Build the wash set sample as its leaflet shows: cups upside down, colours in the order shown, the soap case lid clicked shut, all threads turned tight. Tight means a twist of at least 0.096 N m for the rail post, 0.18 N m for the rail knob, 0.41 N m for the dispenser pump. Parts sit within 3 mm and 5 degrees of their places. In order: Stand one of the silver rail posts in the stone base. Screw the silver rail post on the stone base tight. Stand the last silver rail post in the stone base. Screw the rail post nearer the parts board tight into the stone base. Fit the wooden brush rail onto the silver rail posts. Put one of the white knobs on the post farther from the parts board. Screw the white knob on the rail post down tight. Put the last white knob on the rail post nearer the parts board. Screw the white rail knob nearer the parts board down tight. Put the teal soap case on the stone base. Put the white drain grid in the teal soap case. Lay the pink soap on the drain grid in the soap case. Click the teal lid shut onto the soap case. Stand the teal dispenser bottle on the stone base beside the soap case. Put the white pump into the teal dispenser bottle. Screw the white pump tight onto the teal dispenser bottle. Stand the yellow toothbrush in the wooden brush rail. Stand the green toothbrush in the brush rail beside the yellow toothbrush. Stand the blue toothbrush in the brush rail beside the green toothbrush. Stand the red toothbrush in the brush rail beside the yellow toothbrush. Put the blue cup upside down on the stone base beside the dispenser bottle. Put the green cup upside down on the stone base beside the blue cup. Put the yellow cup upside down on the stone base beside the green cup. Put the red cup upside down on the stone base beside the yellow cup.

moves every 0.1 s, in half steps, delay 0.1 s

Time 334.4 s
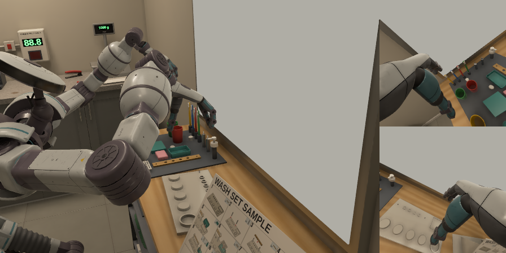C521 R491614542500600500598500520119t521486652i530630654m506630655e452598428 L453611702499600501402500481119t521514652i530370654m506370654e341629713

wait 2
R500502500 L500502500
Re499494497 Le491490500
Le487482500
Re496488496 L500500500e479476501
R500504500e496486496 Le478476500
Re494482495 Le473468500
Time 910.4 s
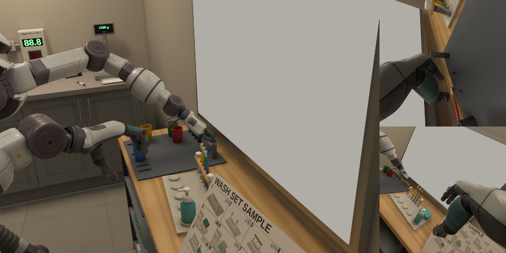C521 R450607463535588531566453559086t521505653i533611655m509611654e327594362 L509683658556574537449497586026t521474653i522409655m509445592e378572677

hold
hold
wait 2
L510508507500498504500
L518514512498498508500
L524518515498498508500
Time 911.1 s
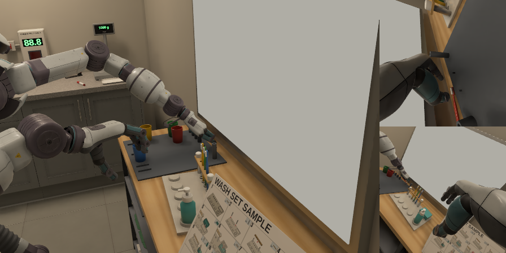C521 R450607463535588531566453559086t521505653i533611655m509611654e327594362 L510683659555575537448496585026t521474653i522409655m509446592e380572676

L524520515498498508500
L520520513498498508500
L514518512
L510518507
L504518505
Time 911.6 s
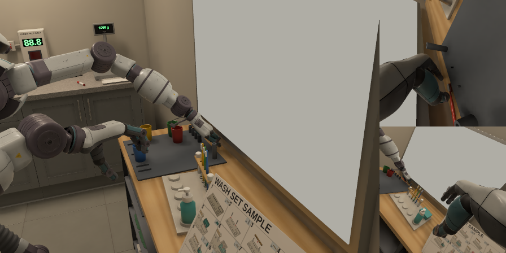C521 R450607463535588531566453559086t521505653i533611655m509611654e327594362 L515689663549579536447494585026t521474653i522409655m509446592e388573668

L504510502
L502502501500500500500
hold
hold
hold
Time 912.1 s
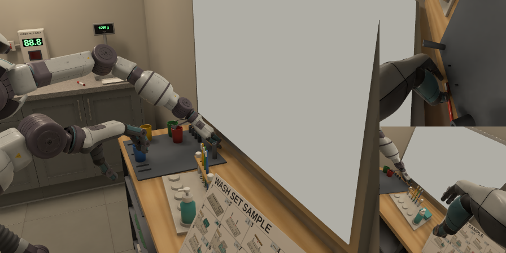C521 R450607463535588531566453559086t521505653i533611655m509611654e327594362 L516691663549579536447494585026t521474653i522409655m509446592e389575668

L500504500
L500506500
L501508498
L501508498
L500500500
hold
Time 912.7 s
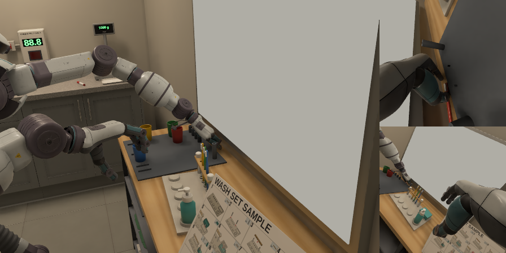C521 R450607463535588531566453559086t521505653i533611655m509611654e327594362 L516692663549579536447495585026t521474653i522410655m509446592e389577668

hold
hold
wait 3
L500502500498500499500
L499504502496500498500
L496504503495500497500
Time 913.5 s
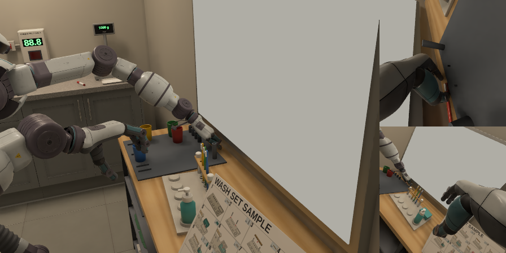C521 R450607463535588531566453559086t521505653i533611655m509611654e327594362 L516692663550579535447495585026t521474653i522409655m509446592e389577668

L498506504493500496500
L499504502495500497500
hold
hold
L500500500i500501500
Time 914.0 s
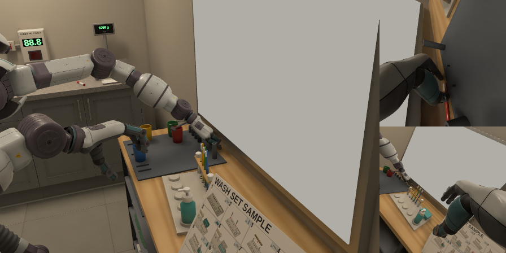C521 R450607463535588531566453559086t521505653i533611655m509611654e327594362 L516693663552579532447500585026t521474653i522409655m509446592e386580671

Lt500499500
Lt500495500i500504500
Li501505500
Lt501496500i501505500
Lt500496500i500505500
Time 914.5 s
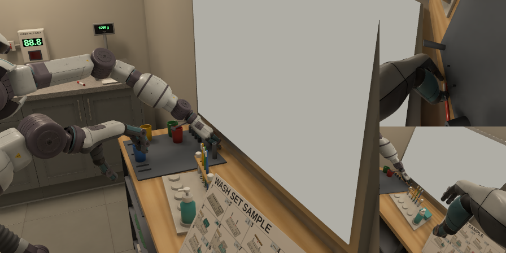C521 R450607463535588531566453559086t521505653i533611655m509611654e327594362 L516692663552579532447500585021t521470653i522412655m509446592e386580671

Li500505500
Lt500496500i501505500
Lt500496500i501506500
Lt500496500i501506500
Lt500496500i501506500
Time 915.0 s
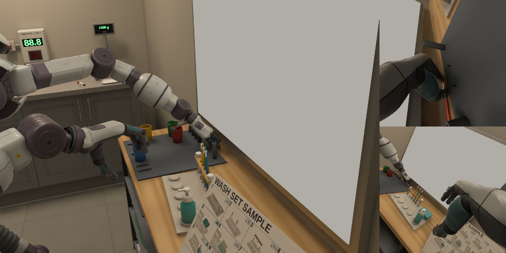C521 R450607463535588531566453559086t521505653i533611655m509611654e327594362 L516692663552579532447500585013t521465653i523418655m509446592e386580671

Lt500496500i501507500
Lt500496500i501507500
Lt500496500i501508499
Lt500499500i501505499
Lt500496499i501508498m500500499
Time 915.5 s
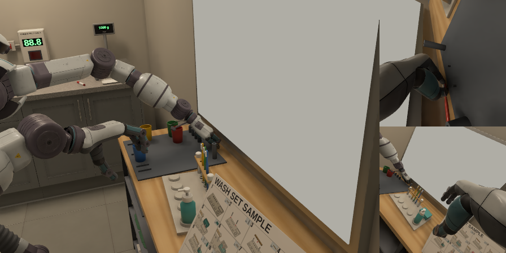C521 R450607463535588531566453559086t521505653i533611655m509611654e327594362 L516692663552579532447500585003t522459653i524425656m509446592e386580671

Lt500494498i501510497m500501496
hold
Li501506498m500500496
Lt500495499m500500496
Lm500500496
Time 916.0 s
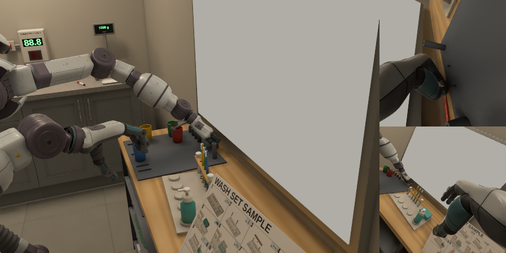C521 R450607463535588531566453559086t521505653i533611655m509611654e327594362 L516692663552579532447500585000t522457652i524430654m509446588e386580671

Lm500500496
Lm500500496
hold
L500500500m500500497
Lt500498499i500503499m500500499
Lt500500499i500499500m500500502
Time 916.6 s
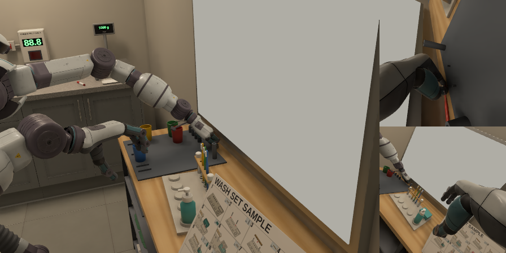C521 R450607463535588531566453559086t521505653i533611655m509611654e327594362 L516692663551579532447500585000t522457653i525431654m509446581e386580671

Lt500501500
Li500498500
Lt500501500
Lt500502500i499498500
Lt500505500i499494500m500500501
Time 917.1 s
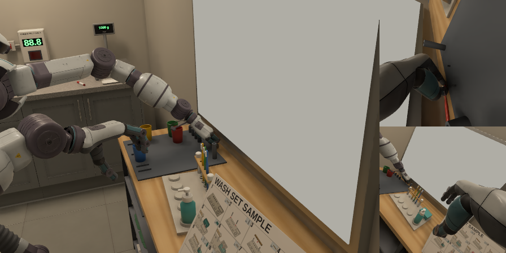C521 R450607463535588531566453559086t521505653i533611655m509611654e327594362 L516692663551579532447500585000t522458653i525429654m509446583e386580671

Lt500508501i499490501m500501504
Lm500500506
Li499494500m500500506
Lm500499504
Lm500500503
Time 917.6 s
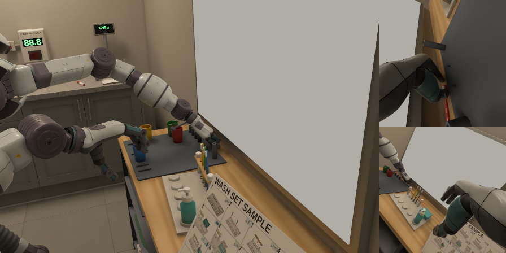C521 R450607463535588531566453559086t521505653i533611655m509611654e327594362 L516692663551579532447500585013t521466653i523418655m509446590e386580671

L500496500m500500502
L496490498501496498500
L496490498504492497500
L497494496507488495500
L500498496514480491500
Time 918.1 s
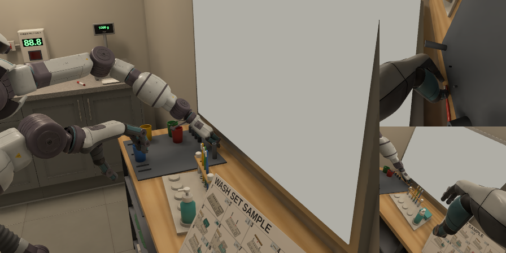C521 R450607463535588531566453559086t521505653i533611655m509611654e327594362 L515691663551578536444499583014t521466653i523417654m509446592e385578671

L501502494516474491500
L500500491517472489500
L501498489518470487500e494534506
L500500491518470487500e494550506
L499502493517474489500e496554503
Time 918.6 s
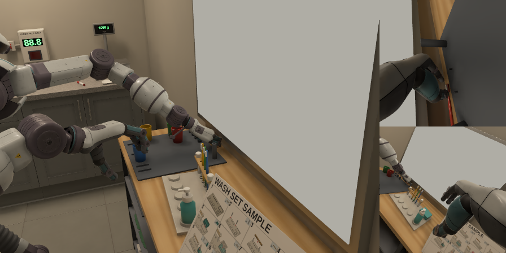C521 R450607463535588531566453559086t521505653i533611655m509611654e327594362 L515690662546566559425494566014t521466653i523417654m509446592e384581673

L500502496515480490500
L501500498511486492500
L501500498507492495500
L501498498504496497500
hold
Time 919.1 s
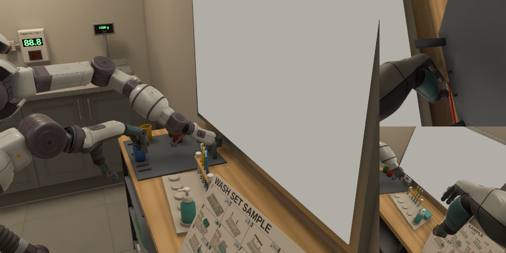C521 R450607463535588531566453559086t521505653i533611655m509611654e327594362 L516689662541556572416493554014t521466653i523417654m509446592e384590672

hold
hold
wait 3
L501504503
L504506505
L506506506
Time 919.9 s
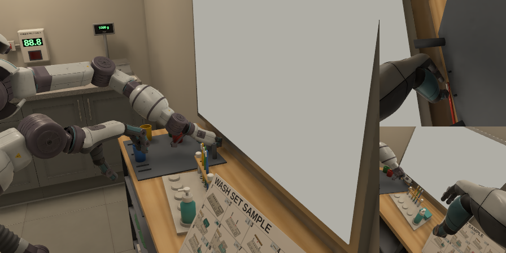C521 R450607463535588531566453559086t521505653i533611655m509611654e327594362 L516690662541556572416493553014t521466653i523417654m509446592e385590672

L507504508
L505504507
L506504506
L506506506
L505506507499502497500
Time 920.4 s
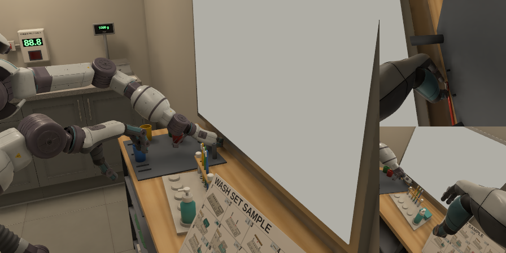C521 R450607463535588531566453559086t521505653i533611655m509611654e327594362 L517691664541556572416493553014t521466653i523417654m509446592e385592671

L503506506
L502506505
L502508501500500500500
L502508501
L500508500
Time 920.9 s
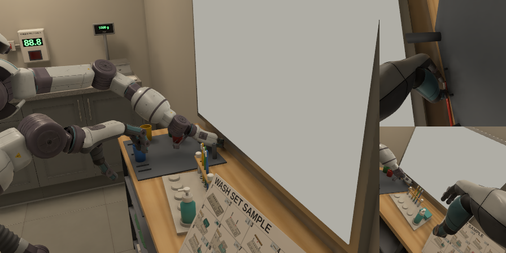C521 R450607463535588531566453559086t521505653i533611655m509611654e327594362 L518693665542556571416494554014t521466653i523418654m509446592e385594671

L500500500i500500501
hold
hold
hold
hold
Li500499500
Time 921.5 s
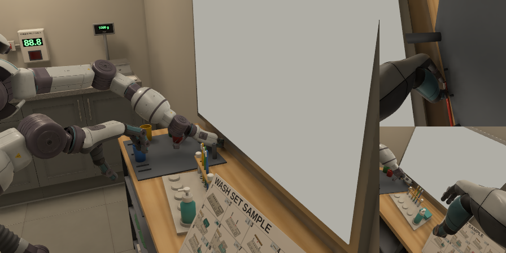C521 R450607463535588531566453559086t521505653i533611655m509611654e327594362 L518693665542556571416494554014t521466653i523418655m509446592e385594671

Lt500496500i501504500
Lt500494500i501506500
Li501507500
Lt500495500i501507500
Lt500495500i501507500
L499502502t500499499i501504499
Lt500496499i501506498m500500499
